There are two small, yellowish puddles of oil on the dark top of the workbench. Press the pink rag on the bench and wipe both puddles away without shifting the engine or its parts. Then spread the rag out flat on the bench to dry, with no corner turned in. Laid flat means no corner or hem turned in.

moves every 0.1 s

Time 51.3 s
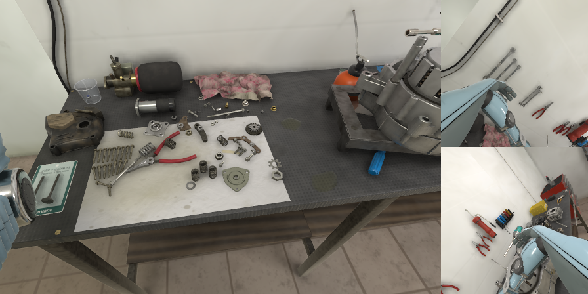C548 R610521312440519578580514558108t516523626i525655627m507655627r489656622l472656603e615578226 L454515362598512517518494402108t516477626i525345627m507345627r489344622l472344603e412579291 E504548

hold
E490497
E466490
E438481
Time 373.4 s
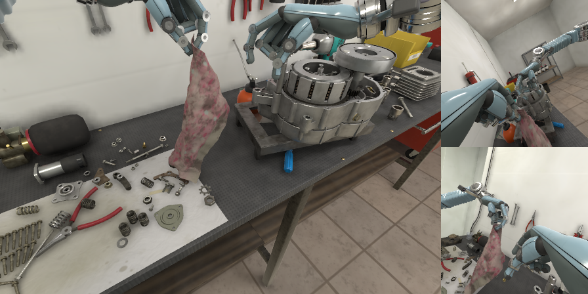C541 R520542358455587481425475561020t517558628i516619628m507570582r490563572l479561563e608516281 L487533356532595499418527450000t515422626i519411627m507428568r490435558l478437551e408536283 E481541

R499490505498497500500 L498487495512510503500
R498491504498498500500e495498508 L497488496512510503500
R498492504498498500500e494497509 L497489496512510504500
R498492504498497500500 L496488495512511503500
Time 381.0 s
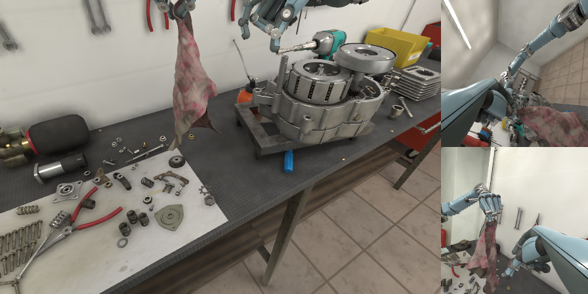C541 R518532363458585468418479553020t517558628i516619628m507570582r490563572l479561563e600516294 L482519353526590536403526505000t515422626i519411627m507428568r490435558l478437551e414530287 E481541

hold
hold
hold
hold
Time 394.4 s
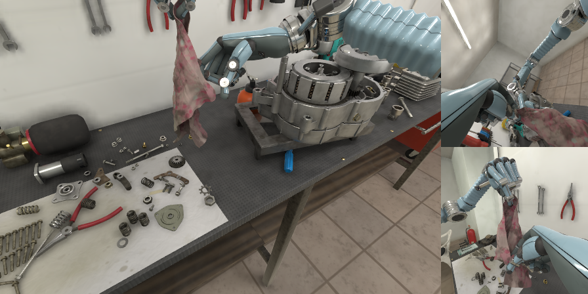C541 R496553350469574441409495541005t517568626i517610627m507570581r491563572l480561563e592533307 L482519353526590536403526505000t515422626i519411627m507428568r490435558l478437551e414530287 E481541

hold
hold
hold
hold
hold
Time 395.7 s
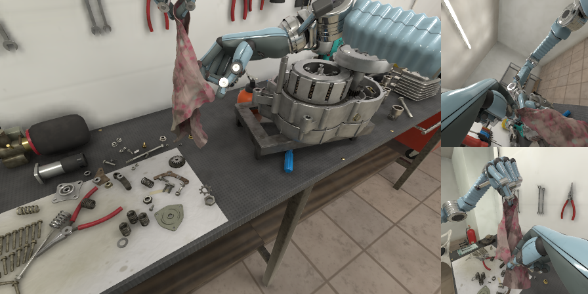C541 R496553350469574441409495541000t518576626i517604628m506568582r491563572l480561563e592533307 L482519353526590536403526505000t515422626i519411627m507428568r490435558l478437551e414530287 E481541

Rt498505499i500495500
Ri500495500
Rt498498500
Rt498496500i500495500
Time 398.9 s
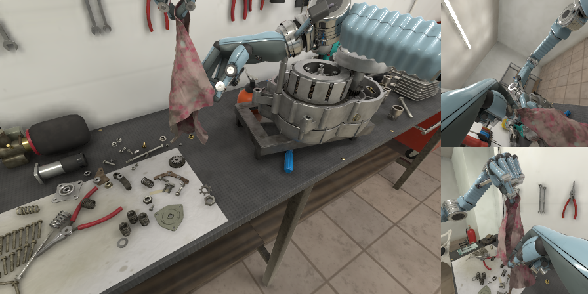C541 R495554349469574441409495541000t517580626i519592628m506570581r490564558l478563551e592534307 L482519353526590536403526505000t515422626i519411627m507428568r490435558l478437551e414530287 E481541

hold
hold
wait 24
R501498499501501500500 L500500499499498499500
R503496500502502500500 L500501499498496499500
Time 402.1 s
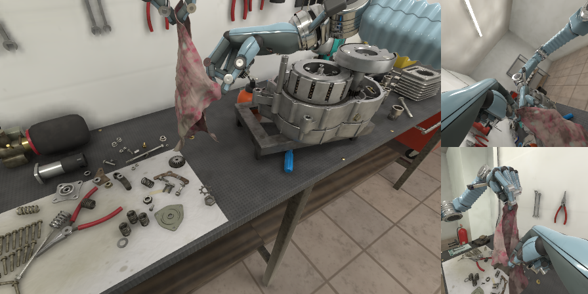C541 R500550350465579450412491547000t517580626i519592628m506570581r490564558l478563551e597530302 L482520352525592530406530484000t515422626i519411627m507428568r490435558l478437551e409533284 E481541

R513488502506506501500 L500503497491486495500
R513488502506506501500 L500503497491486495500
R512489502506506500500 L500503497491486495500
R512488501506506500500 L500503497491486495500
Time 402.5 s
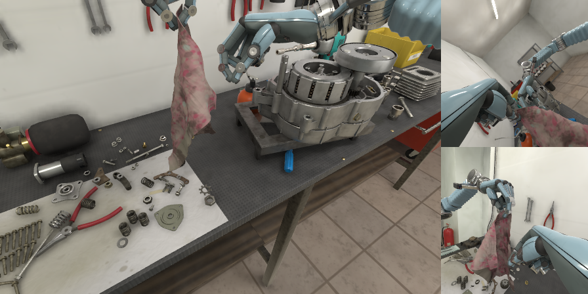C541 R505545352460583461417485555000t517581626i519590628m507570581r490564558l478563551e602526295 L482522350526594522415533460000t516422626i519411627m507428568r490435558l478437551e402533279 E481541

R513488501506506500500 L500503497491486495500
R513489502507506500500t500515494i502487494l501500500 L500503497492486495500
R512490501507506500500r500500501l501499501 L500503496493486495500
R511490499506506499500 L500503496493486494500
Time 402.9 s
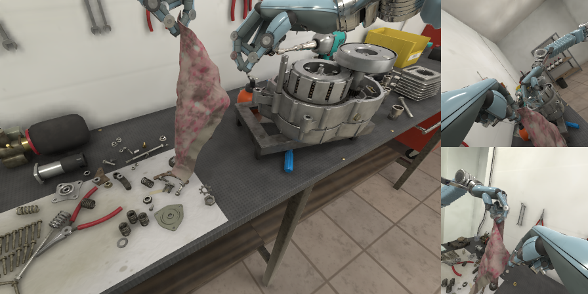C541 R511540353457586474423480560000t517581626i518591628m507570581r490564558l478562551e606521288 L483523349529594516428533438000t516422626i519411627m507428568r490435558l478437551e397532274 E481541

R511492498507507498500t499501499i500503500m500499496r500500503l501499503 L501504496495485493500
R511493498507508498500i500504500r501499507l501499506 L502506495496485492500
R511493497507508498500t499506497i501496498 L502506494497486491500
R511493496507507498500t498501498i500498499m500499496r501500500l501500500 L502506494498486491500
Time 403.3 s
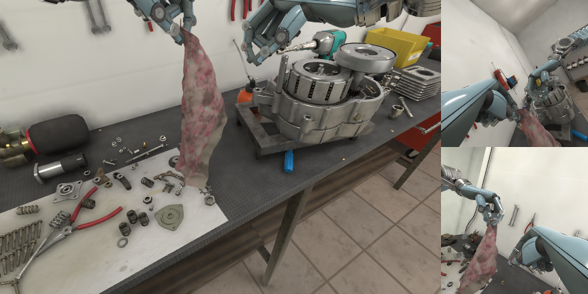C541 R516537353458590489430475567000t518583625i519595627m506568581r491563565l479561557e609515278 L484526347537591518448537423000t516422626i519411627m507428568r490435558l478437551e393531269 E481541

R511493496507507498500i500498500m500499496r500501498 L502506494498485491500
R511493496507508497500r499500498l501500498 L503506494498485491500
R510494496507508497500t498494501i500501501m500502501r500500509l501499508 L503506494498485490500
R510494497507508498500t498491502 L503506494497485490500
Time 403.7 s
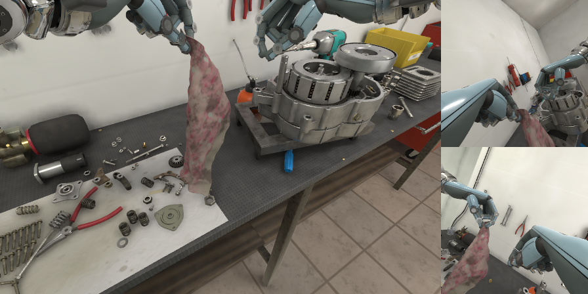C541 R521535352461592504437470572000t518580625i519595628m506567581r491563567l479560559e610508268 L485528344545586525473540412000t516422626i519411627m507428568r490435558l478437551e391534268 E481541

R510494497507508498500m500502501 L503506495497485491500
R511494497507508497500t499498501r499500502 L503506495498486491500e509506509
R510494497507507497500t499501500 L503505495498487492500
R508495497506506498500 L502505495498488493500
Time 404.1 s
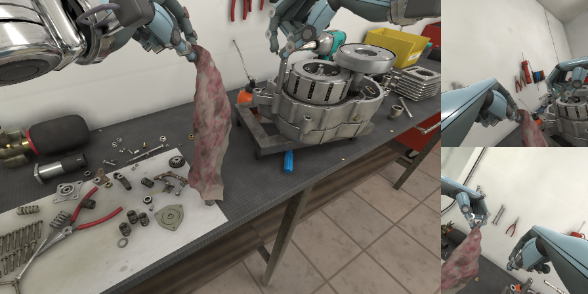C541 R525533352465592517444465575000t517575626i519596628m506569581r491563571l479560563e609501258 L487531343549581531495539408000t516422626i519411627m507428568r490435558l478437551e394538272 E481541

R505497497504505499500t499503500m499500500 L502504496499491495500
R503498498502503499500 L501502498500494497500
Rt499504499
Ri500499500
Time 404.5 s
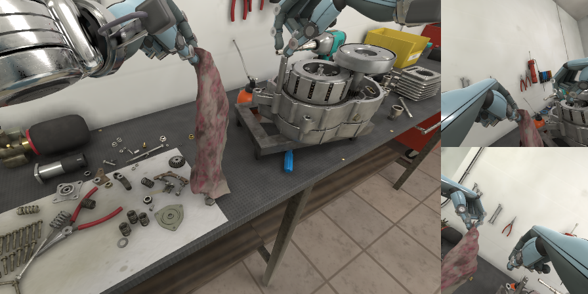C541 R527532351467592522447463576000t516576626i519596629m505569581r490563571l479560563e607497253 L487532342551578536506538408000t516422626i519411627m507428568r490435558l478437551e397539274 E481541

Rt499501499i501499500 L500500500499500500500
Rt499502500m499500501
Rt499502500 L500499499
hold
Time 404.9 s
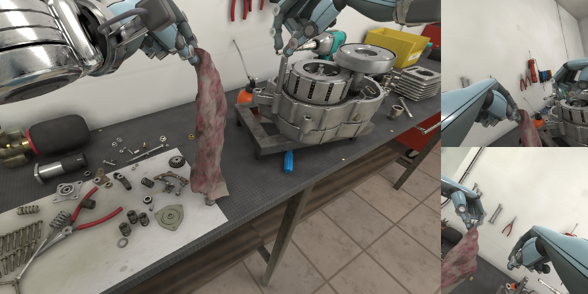C541 R527532351467592522447463576000t516577627i520596629m504569581r490563571l479560563e607497254 L487532342551579535506537407000t516422626i519411627m507428568r490435558l478437551e397539275 E481541

Rt499498500
Rt499497499
hold
Rt499502500
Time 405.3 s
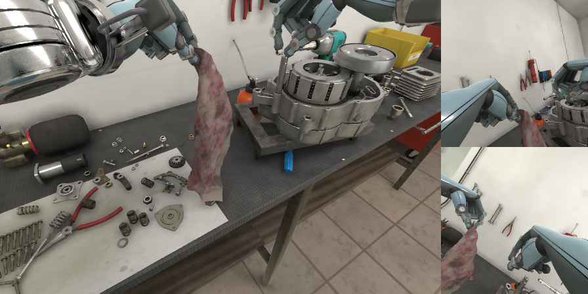C541 R527532351467592522447463576000t515575626i520596629m504569582r490563571l479560563e607497254 L487532342551579535506537407000t516422626i519411627m507428568r490435558l478437551e397539275 E481541

Rt500504500
hold
Rt500499499m499500500
Ri501500500
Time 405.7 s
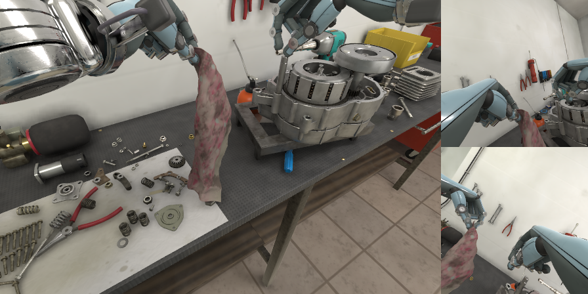C541 R527532351467592522447463576000t516577626i520596629m504569582r490563571l479560563e607497254 L487532342551579535506537407000t516422626i519411627m507428568r490435558l478437551e397539275 E481541

hold
Rt500504500
hold
hold
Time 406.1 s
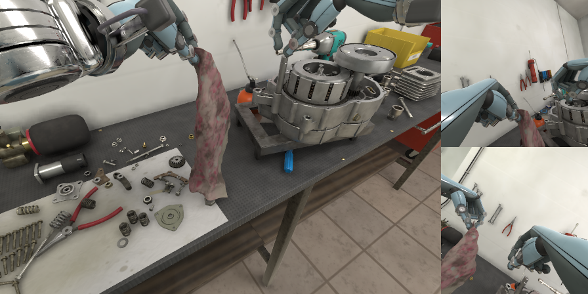C541 R527532351467592522447463576000t515578627i521596629m503570582r490563571l479560563e607497254 L487532342551579535506537407000t516422626i519411627m507428568r490435558l478437551e397539275 E481541

Rt500498500
Rt500506498
Rt500504499i499498499m500499498r500500499l501501498
Rt500505499m500499496r500500496l501500497
Rt500503499i500498499m500499496l501500496
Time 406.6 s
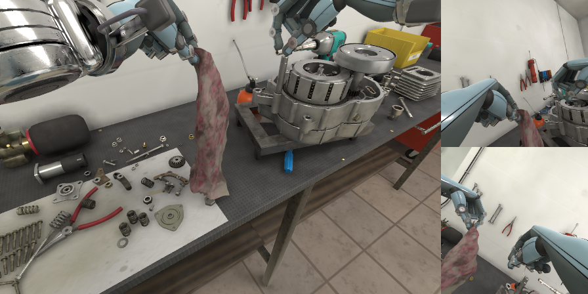C541 R527532351467592522447463576000t516579626i521596628m504570581r490563571l479561562e607497254 L487532342551579535506537407000t516422626i519411627m507428568r490435558l478437551e397539275 E481541

Rm500499496r500500496l501500496
Rm500499496r500500496
Rm500499496l501501497
hold
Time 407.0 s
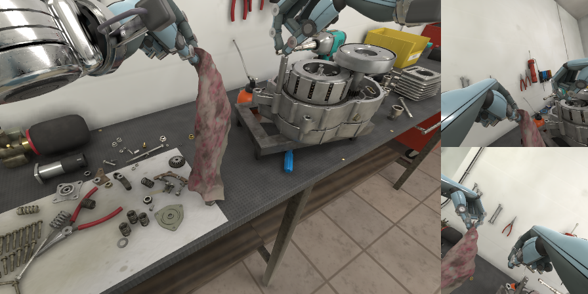C541 R527532351467592522447463576000t516580626i521595628m504570578r491563565l479561557e607497254 L487532342551579535506537407000t516422626i519411627m507428568r490435558l478437551e397539275 E481541

Rm499499497
Ri499499500m499499497
hold
Rt500501499
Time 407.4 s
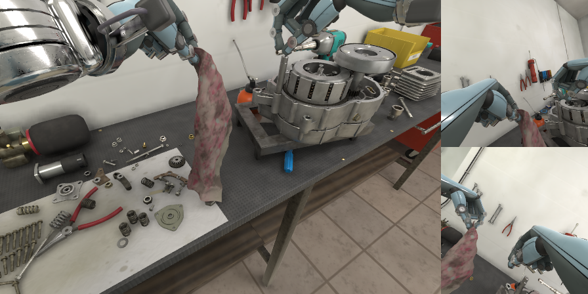C541 R527532351467592522447463576000t516580626i520594628m503570577r491563565l479562556e607497254 L487532342551579535506537407000t516422626i519411627m507428568r490435558l478437551e397539275 E481541

hold
Rm500499498
Rm500499498
hold
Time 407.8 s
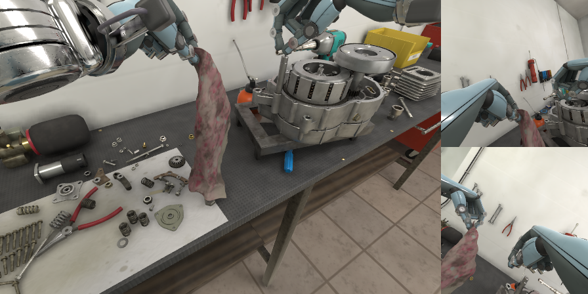C541 R527532351467592522447463576000t516580625i520594628m503570575r491563565l479561556e607497254 L487532342551579535506537407000t516422626i519411627m507428568r490435558l478437551e397539275 E481541

hold
Ri501500500
hold
hold
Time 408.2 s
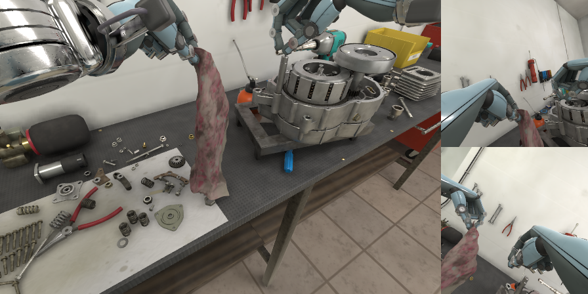C541 R527532351467592522447463576000t516580625i521594628m503570575r491563565l479561556e607497254 L487532342551579535506537407000t516422626i519411627m507428568r490435558l478437551e397539275 E481541

Ri500499500
hold
Ri499499500
hold
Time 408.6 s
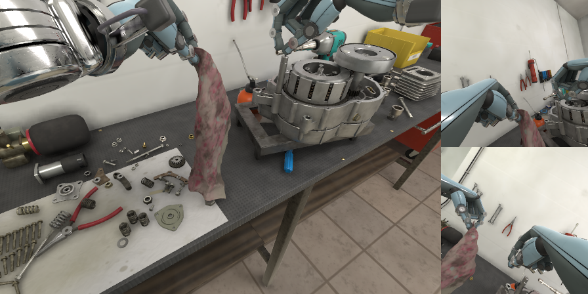C541 R527532351467592522447463576000t516580625i521594628m503570575r491563565l479561556e607497254 L487532342551579535506537407000t516422626i519411627m507428568r490435558l478437551e397539275 E481541

Rm499500498
Rt500494501i499501500m499500507r500500507l501499506
hold
Ri499501500
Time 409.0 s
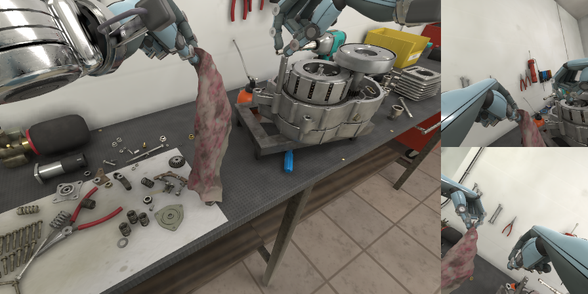C541 R527532351467592522447463576000t516576626i520596628m503569580r491563571l480560562e607497254 L487532342551579535506537407000t516422626i519411627m507428568r490435558l478437551e397539275 E481541

hold
Ri500499500m499501501
Rt500502500
Rt500505500m498501501
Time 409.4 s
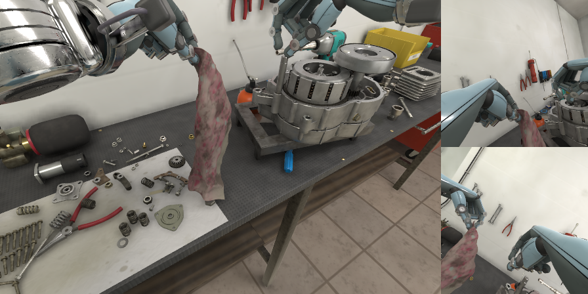C541 R527532351467592522447463576000t516575626i520597628m502569581r491563571l480560562e607497254 L487532342551579535506537407000t516422626i519411627m507428568r490435558l478437551e397539275 E481541

Rt500496502i500516500m497501501 L500499500500501500500
R500499501500499500500t500491500i500517500 L500497501500502502500
R499499502499498501500 L499495503500505504500
R499500503497498501500t500496499m499501500r499500500 L499492504500509505500
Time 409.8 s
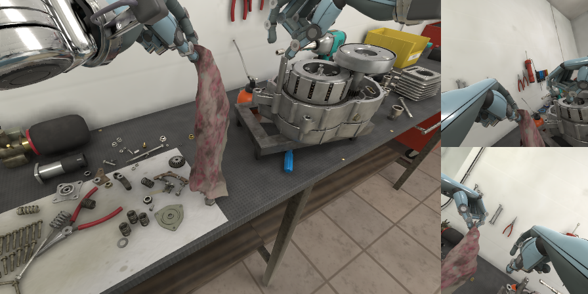C541 R526532352466592520446463576006t516568627i521613628m500569582r490564572l480561563e608499255 L487530343549581532499537407000t516422626i519411627m507428568r490435558l478437551e396538274 E481541

R499500503497497501500t500497500i499501500 L498489505499511507500
R498500504497496501500 L497486505499513509500
R499500505496496502500i499499499m500501499 L497485506500514509500
R498500504496496502500t500503498m501501499r499499500l501500500 L498486507500515508500
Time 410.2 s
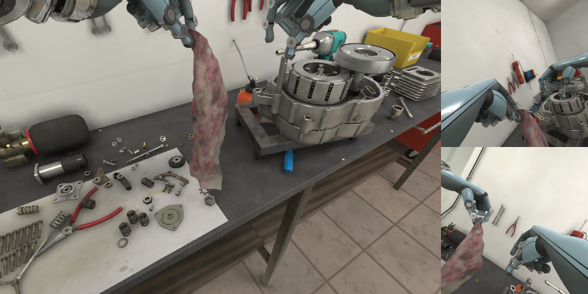C541 R526532353463592513442466574009t516566627i520613628m500569582r490564572l479561563e610504260 L486525345543587522475535410000t515422626i519411627m507428568r490435558l478437551e394531271 E481541

R497500504496496501500t500501499 L498486506500515508500
R497500504495496501500i499500500m501501500 L497487505501514508500
R497501504495496502500r499500499 L498490505503514508500
R496502505495495502500i499499500 L499493504505514507500
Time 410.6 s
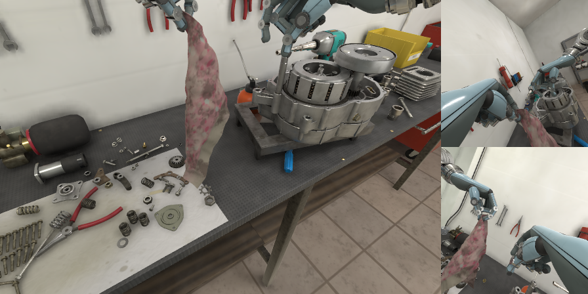C541 R524532355460592504438470573009t516566627i519613628m501570582r489563572l479560563e611508266 L485520347536592515452533419000t515422626i519411627m507428568r490435558l478437551e395526271 E481541

R494503505494495502500i499499500 L499495503507514506500
R493503504493495502500i499499500r499500500 L499497503507514506500
R492503504493495502500i498499500 L498498503507514506500
R493503505493495502500 L499498502508514506500
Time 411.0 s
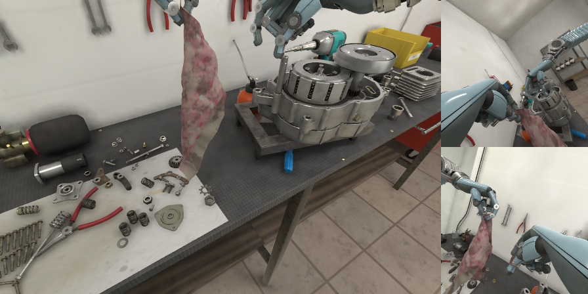C541 R521534357458590491433476570009t516566627i517613628m501570582r488563572l478561563e610513275 L484519349532593518432535435000t515422626i519411627m507428568r490435558l478437551e397529274 E481541

R493503505493495502500 L499499502508514506500
R493503505493495502500i499499500 L499499503508514506500
R493503504493495502500 L498499503507514506500
R493504504493495502500 L498498502507514506500e511498510
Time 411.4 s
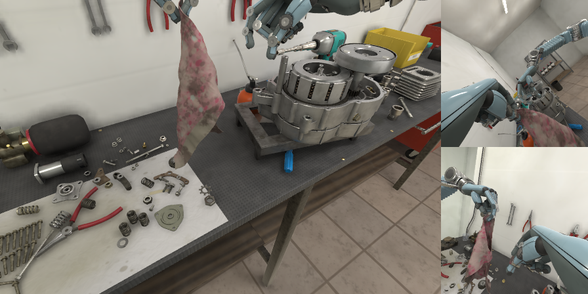C541 R518535358456587477428482567009t516566627i517614628m501570581r488563572l478561563e607518284 L483519350528594522417535456000t516422626i519411627m507428568r490435558l478437551e401532278 E481541

R493504505493495502500 L499498502508514506500
R493504505493494502500m501500500 L499498502508514506500
R492504505493494502500e490507518 L499498503507514506500
R492504504493495502500 L498499503507514506500
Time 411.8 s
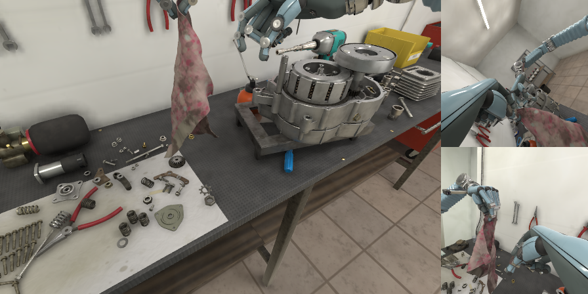C541 R515537360456582464423486562009t516566627i516614628m502569581r488563572l478561563e603522292 L483518352525593528407531479000t516422626i519411627m507428568r490435558l478437551e407531282 E481541

R493503504494496501500 L498498502507514505500
R494504503494496501500 L499499501507513504500
R494504502495496501500 L499499501506511503500
R494504501496497500500m501501501 L499499500505510502500
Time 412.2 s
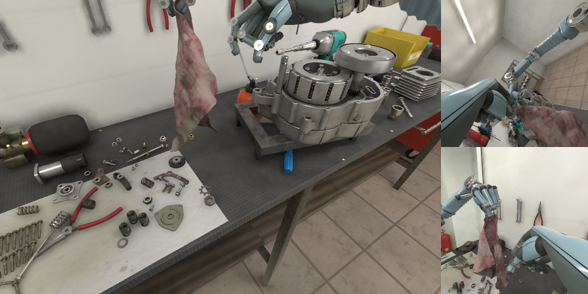C541 R512538361458578454419490558009t516566627i516614628m502569581r488563572l478561563e599525299 L482517353526591532404527500000t516422626i519411627m507428568r490435558l478437551e413528286 E481541

R493503500496497500500 L499499500505510501500
R494503499496497500500 L498500500504510501500
R495503499497498500500 L498500500503509500500
R495503499498499500500 L499499500503507500500
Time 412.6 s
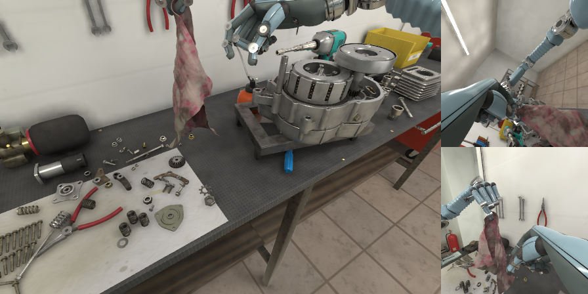C541 R509540361459575448417493556009t516566627i516614628m503569581r488563572l478561563e596527302 L482517353530589533405527516000t516422626i519411627m507428568r490435558l478437551e419526289 E481541

R496502498498499500500m501501500 L500499499503506500500
R497501499498499500500 L500499499502504500500
R499501500 L500500499501502500500
hold
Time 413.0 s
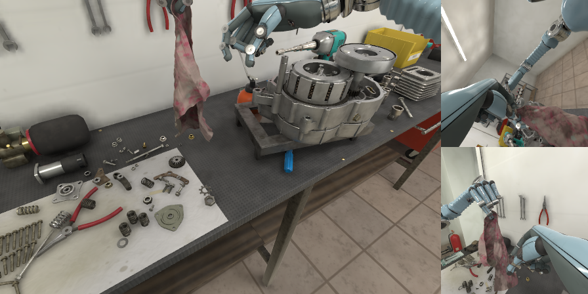C541 R509541360460574446417495555009t516566627i516614628m504570581r488563572l478561563e595528303 L482517353532588534406526522000t516422626i519411627m507428568r490435558l478437551e421525290 E481541

Rm501500501
hold
hold
hold
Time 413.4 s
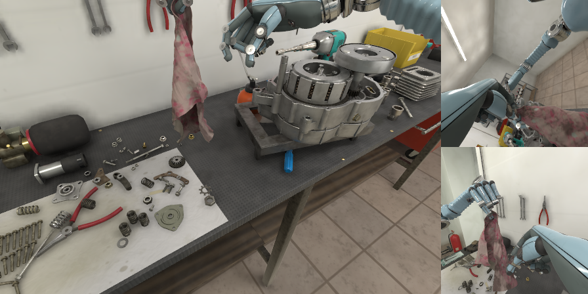C541 R509540360460574446417495555008t516566627i516613628m505569582r488563572l478561563e595528303 L482517353532588534406526522000t516422626i519411627m507428568r490435558l478437551e421525290 E481541

hold
Rm501500500
hold
hold
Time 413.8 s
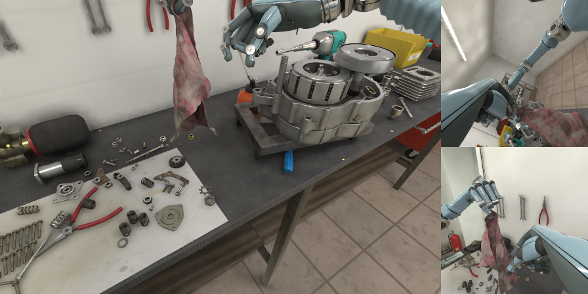C541 R509540360460574446417495555008t516566627i516613628m506569581r488563572l478561563e595528303 L482517353532588534406526522000t516422626i519411627m507428568r490435558l478437551e421525290 E481541

Rm501500500
Ri500499500
hold
hold
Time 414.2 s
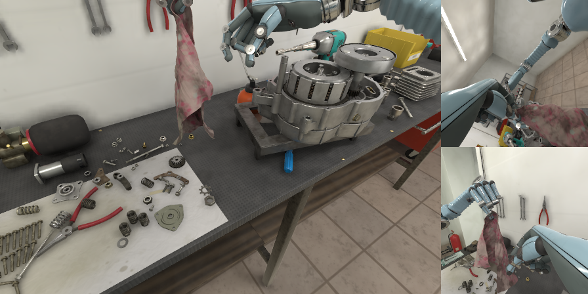C541 R509540360460574446417495555008t517566627i516612628m507569581r488563572l478561563e595528303 L482517353532588534406526522000t516422626i519411627m507428568r490435558l478437551e421525290 E481541

hold
hold
hold
Rt500499500
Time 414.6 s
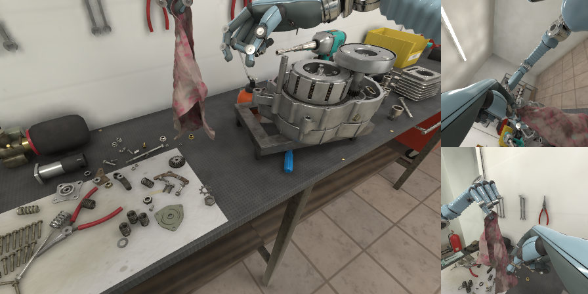C541 R509540360460574446417495555008t517566627i516612628m507569581r488563572l478561563e595528303 L482517353532588534406526522000t516422626i519411627m507428568r490435558l478437551e421525290 E481541

Rm500501500
hold
hold
hold
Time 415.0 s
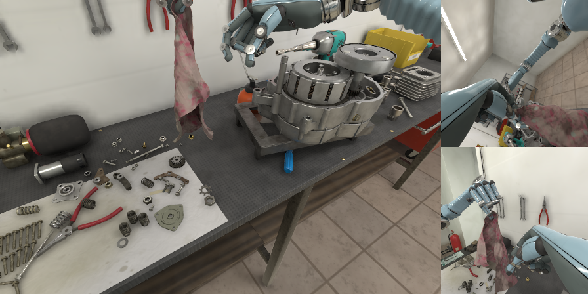C541 R509540360460574446417495555009t517566627i516612628m506570581r488563572l478561563e595528303 L482517353532588534406526522000t516422626i519411627m507428568r490435558l478437551e421525290 E481541

hold
hold
hold
hold
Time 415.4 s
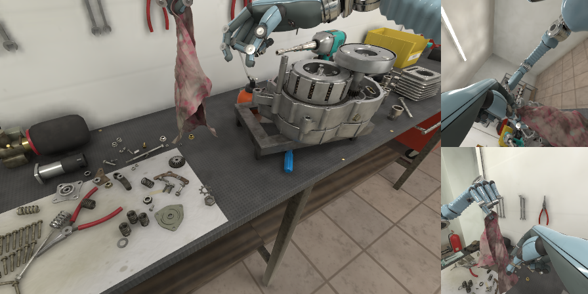C541 R509540360460574446417495555009t517566627i516612628m506570581r488563572l478561563e595528303 L482517353532588534406526522000t516422626i519411627m507428568r490435558l478437551e421525290 E481541

hold
hold
hold
hold
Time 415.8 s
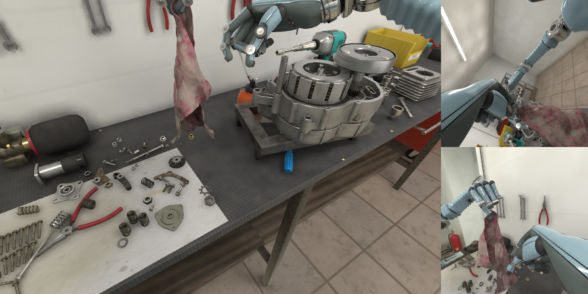C541 R509540360460574446417495555009t517566627i516612628m506570581r488563572l478561563e595528303 L482517353532588534406526522000t516422626i519411627m507428568r490435558l478437551e421525290 E481541

hold
hold
hold
hold
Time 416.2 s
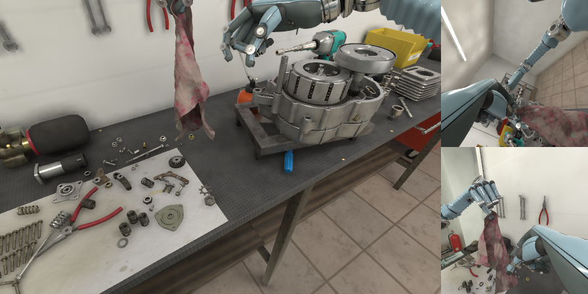C541 R509540360460574446417495555009t517566627i516612628m506570581r488563572l478561563e595528303 L482517353532588534406526522000t516422626i519411627m507428568r490435558l478437551e421525290 E481541

hold
hold
hold
hold
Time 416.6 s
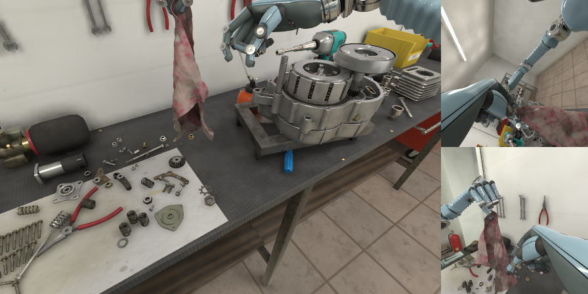C541 R509540360460574446417495555009t517566627i516612628m506570581r488563572l478561563e595528303 L482517353532588534406526522000t516422626i519411627m507428568r490435558l478437551e421525290 E481541

hold
hold
hold
hold
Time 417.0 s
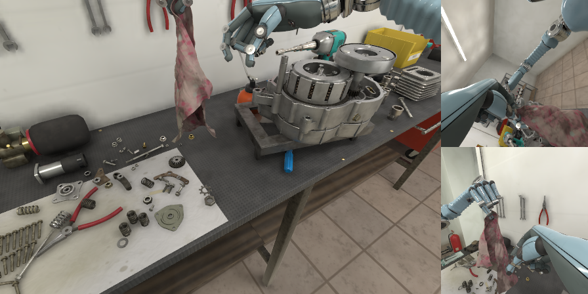C541 R509540360460574446417495555009t517566627i516612628m506570581r488563572l478561563e595528303 L482517353532588534406526522000t516422626i519411627m507428568r490435558l478437551e421525290 E481541

hold
hold
hold
hold
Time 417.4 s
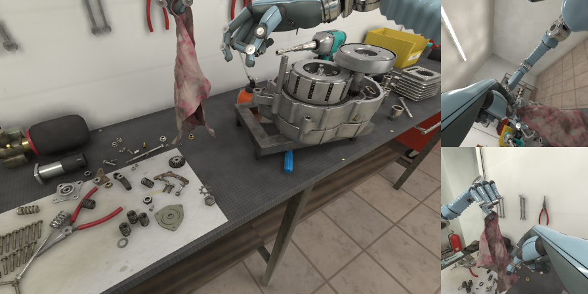C541 R509540360460574446417495555009t517566627i516612628m506570581r488563572l478561563e595528303 L482517353532588534406526522000t516422626i519411627m507428568r490435558l478437551e421525290 E481541

hold
hold
hold
hold
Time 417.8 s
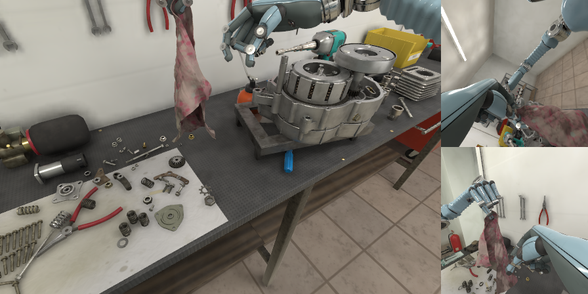C541 R509540360460574446417495555009t517566627i516612628m506570581r488563572l478561563e595528303 L482517353532588534406526522000t516422626i519411627m507428568r490435558l478437551e421525290 E481541

hold
hold
hold
hold
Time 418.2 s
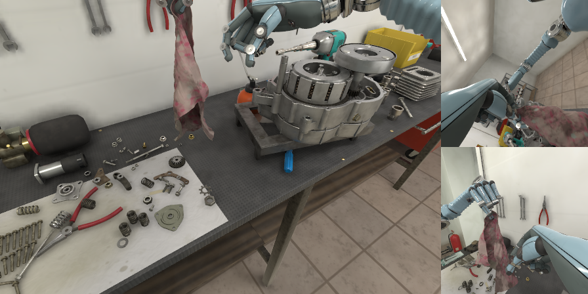C541 R509540360460574446417495555009t517566627i516612628m506570581r488563572l478561563e595528303 L482517353532588534406526522000t516422626i519411627m507428568r490435558l478437551e421525290 E481541

hold
hold
hold
hold
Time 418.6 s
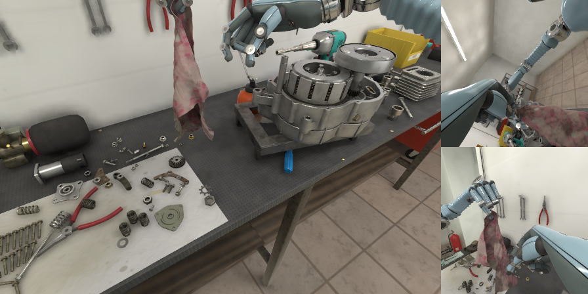C541 R509540360460574446417495555009t517566627i516612628m506570581r488563572l478561563e595528303 L482517353532588534406526522000t516422626i519411627m507428568r490435558l478437551e421525290 E481541

hold
hold
R498501498
R497502497500501500500
